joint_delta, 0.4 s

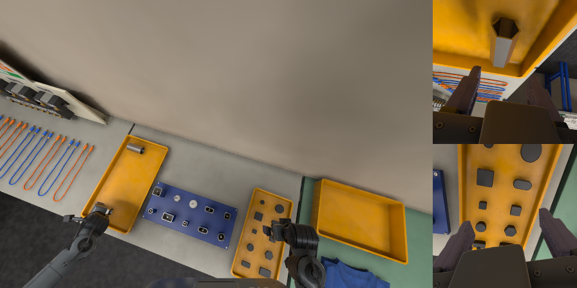R joints -54 0 -1 138 7 -84 -6, 139 -249 172, 0 0 -100, 0 -100 0, 94. L joints -44 52 -11 102 17 -58 -78, 204 569 86, 20 58 -79, -95 32 0, 66. Torso joints 633. Base. Head 0 69. Camera 216 0 940, 36 0 -93, 0 -100 0

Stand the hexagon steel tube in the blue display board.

L570477442434512522485486 B500500500
